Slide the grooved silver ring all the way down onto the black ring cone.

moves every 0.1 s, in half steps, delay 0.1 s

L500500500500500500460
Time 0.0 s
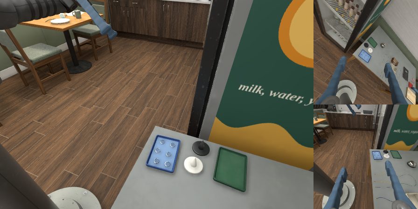C540 R440571274534549581594481472124e355590200 L465546392563573475509460409124e395535477

L510510488505504505460
L523528468514510512460
L543554442522516521460
L559580419527520528460
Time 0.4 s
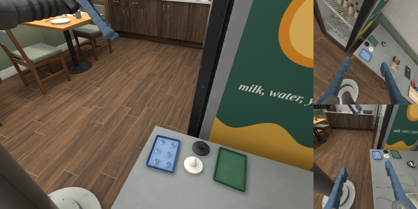C540 R440571274534549581594481472124e355590200 L467549389560577476507465407087e400536475

L566600408530522532460
L569612403529522530460
L567618406525522528474
L564622410523522527500
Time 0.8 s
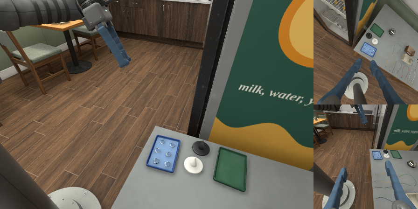C540 R440571274534549580594481472124e355590200 L479565373542589483500481402017e424539460

L561626415520522525500
L559630419518522523500
L556636424516520524500
L555640428514520524500
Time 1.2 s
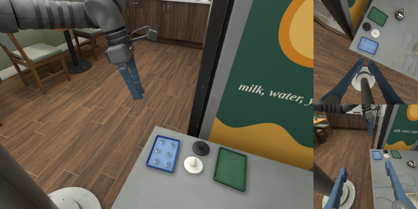C540 R440571274534549580594481472124e355590200 L489587359525596490489493401017e439543442

L550644433512520524500
L544648438512520522500
L539652443510520523500
L536654449510518521500e518564388
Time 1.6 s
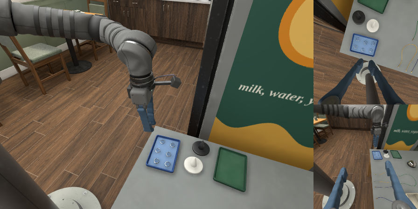C540 R440571274534549580594481472124e355590200 L497611347509600497478499402017e448550423

L530638461507514515500
L522614472503508508500
L513578484
L507548491
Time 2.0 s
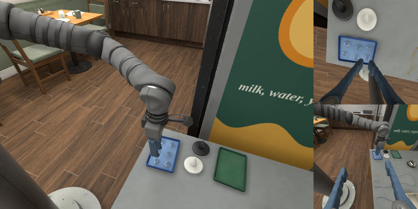C540 R440571274534549580594481472124e355590200 L502633341499600501470500405017e450560406

L503524495
hold
hold
hold
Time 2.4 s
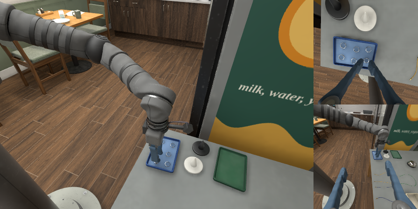C540 R440571274534548581594481472124e355590200 L503638340500600500470500404017e449563403

hold
L500504500
L500508500
L500512500
L500514500
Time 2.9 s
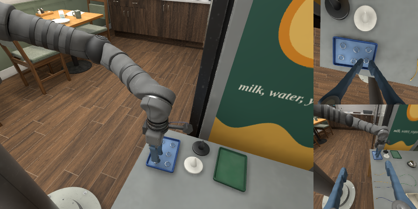C540 R440571274534548581594481472124e355590200 L503638340500600500470500404017e449563403

L502514500
L502514500
L502514500
L500514500
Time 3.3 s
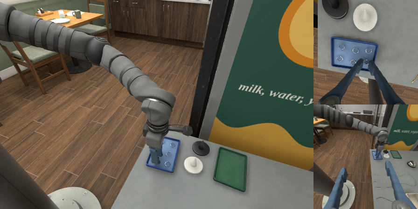C540 R440571274534548581594481472124e355590200 L503641340500600500470500404017e449564402

L500514502
L500514502
L500514500
L500514500
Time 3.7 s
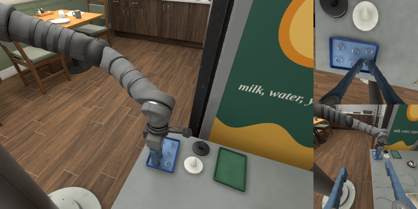C540 R440571274534548581594481472124e355590200 L503643340500600500470500404017e448566402

L500500500
hold
hold
hold
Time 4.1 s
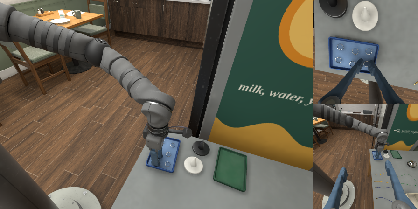C540 R440571274534549581594481472124e355590200 L503643340500600500470500404017e448566402

hold
hold
hold
L500502500
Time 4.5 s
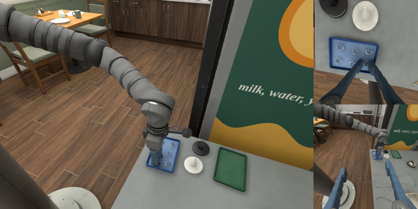C540 R440571274534548581594481472124e355590200 L503643340500600500470500404017e448566402

L500506500
L500506498
L499508496
L499508496
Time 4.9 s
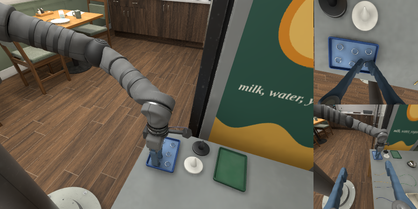C540 R440571274534548581594481472124e355590200 L503643340500600500470500404017e448566402

L499506496
L497506496
L497504496
L497504494500500500496
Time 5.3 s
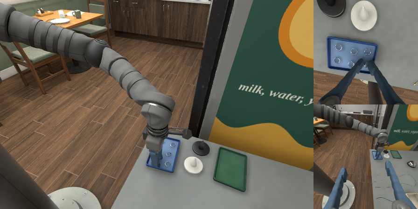C540 R440571274534548581594481472124e355590200 L503644339500600500471500404016e448566401

hold
L497504496500500500493
L499502496
hold
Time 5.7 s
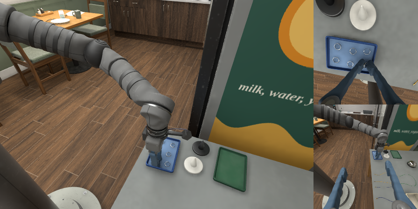C540 R440571274534548581594481472124e355590200 L502644338500600500471500404009e448566401

L500498498
L500494498
L500488498
L500486498500500500503
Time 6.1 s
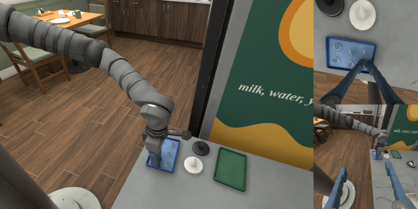C540 R440571274534548581594481472124e355590200 L502644338500600500471500404009e448566401

L500490498500500500503
L500496500500500500503
L500498500500500500496
L500500500500500500488
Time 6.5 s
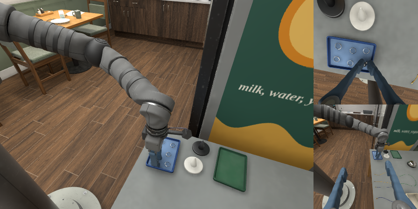C540 R440571274534548581594481472124e355590200 L502642338500600500471500404007e449565401

hold
L500500500
hold
hold
hold
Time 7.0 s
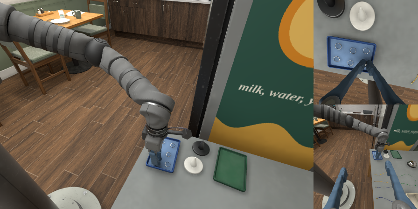C540 R440571274534548581594481472124e355590200 L502642338500600500471500404003e449565401

hold
L498498498
L498500498
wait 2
L500502500500500500510
L500502500500500500503
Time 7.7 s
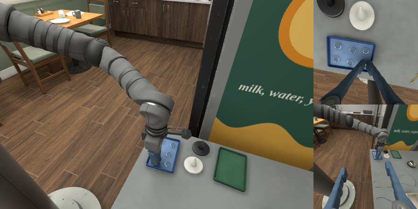C540 R440571274534548581594481472124e355590200 L502642338500600500471500404003e449565401

hold
L497500496
L496500490
L496500487
L496498487500500500516
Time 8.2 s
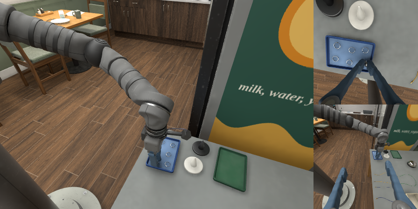C540 R440571274534548581594481472124e355590200 L502642337500600500471500404008e449565401

L496492490
L499484494500496500500
L500482498500478500500
L500484500500454500500e504490501
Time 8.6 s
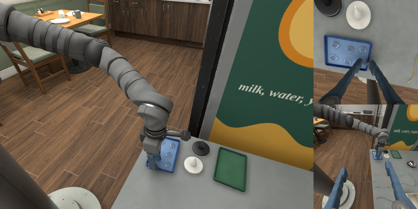C540 R440571274534548581594481472124e355590200 L501641335500600500472500404024e449565400

L501488504500428500500e503494504
L501488506500410500500e501498504
L501492508500402500500e501496504
L501494508500398500500e501498504
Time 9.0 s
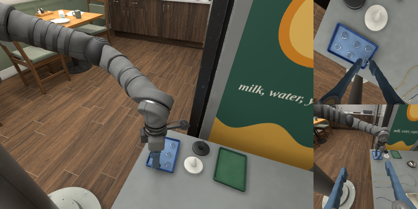C540 R440571274534548581594481472124e355590200 L501638336500600500514500401024e449564400

L503498508500398500500e503494506
L503498508498398500500e499502504
L503502508500398500500e501498504
L501502508500400500500e498502502
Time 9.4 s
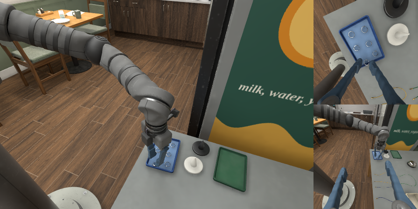C540 R440571274534548581594481472124e355590200 L502638337500600500567500426024e449563401

L501504506500414500500e498504500
L501504504500434500500
L500504502500460500500
hold
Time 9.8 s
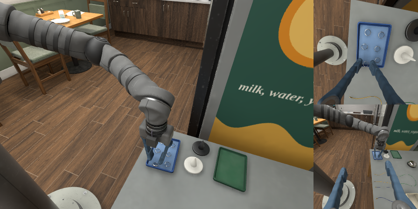C540 R440571274534548581594481472124e355590200 L502639338500600500594500466024e449564402

hold
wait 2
L500510498500498500500
L502520498500494500500
L502526498e499504494
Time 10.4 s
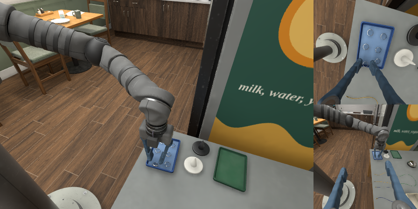C540 R440571274534548581594481472124e355590200 L502639338500600500596500471024e449565401

L502524500e501498496
L500520500
L500514500
hold
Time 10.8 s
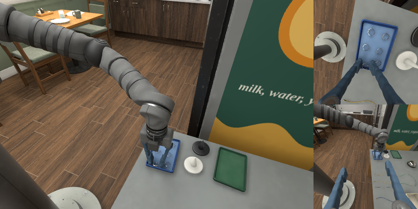C540 R440571274534549581594481472124e355590200 L502643338500600500596500473024e449565400

L500504500
hold
L500502500500500500493
hold
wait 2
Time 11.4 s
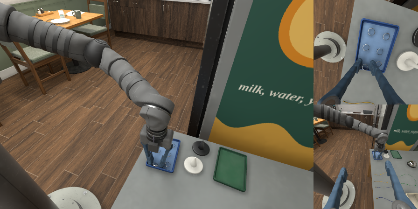C540 R440571274534548581594481472124e355590200 L502644338500600500596500473024e449566400

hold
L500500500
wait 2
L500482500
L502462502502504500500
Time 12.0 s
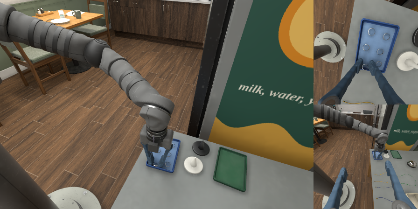C540 R440571274534548581594481472124e355590200 L502644338500600500596500473020e449566400

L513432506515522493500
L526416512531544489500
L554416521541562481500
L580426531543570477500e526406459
